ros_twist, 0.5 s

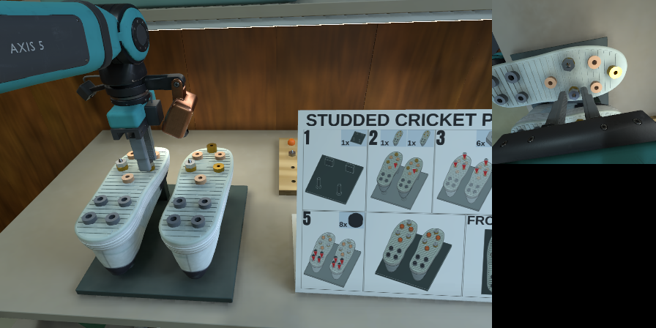R 454 -175 162, 0 0 -100, 97 -24 0, 27. Base. Camera -83 -265 478, 82 -15 -55, -21 -98 -5

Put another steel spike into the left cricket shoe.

twist: {linear: {x: 0.000, y: 0.000, z: 0.028}, angular: {x: 0.00, y: 0.00, z: 0.00}}
gripper: {position: 0.031}
cmd_vel: {linear: {x: 0.000, y: 0.000}, angular: {z: 0.000}}
